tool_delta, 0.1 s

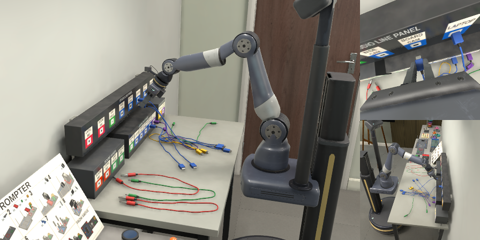R -148 554 1736, -56 82 13, 22 0 97, 19. Base. Camera 758, 1 34 94, 100 -3 0

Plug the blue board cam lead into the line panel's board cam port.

R513501517500501500481 B500500500
